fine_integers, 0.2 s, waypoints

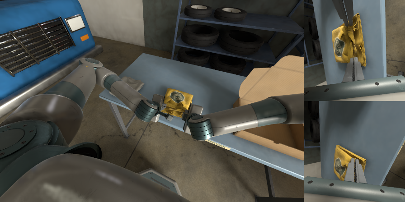R 534 2 31, 70 18 -69, -70 -5 -71, 3. L 523 140 31, 72 -7 -70, -70 -5 -71, 3. Base. Head 25 50. Camera 125 33 565, 58 27 -77, 42 -91 0
53363,248,3104,-18152,15949,-5796,297,52319,14023,3113,-18001,17548,-8299,275,0,0,0,4378,8742

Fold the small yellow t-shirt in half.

53382,264,3277,-18258,16050,-5691,1397,52341,14042,3286,-18109,17654,-8155,1775,-14,-4,0,4376,8742
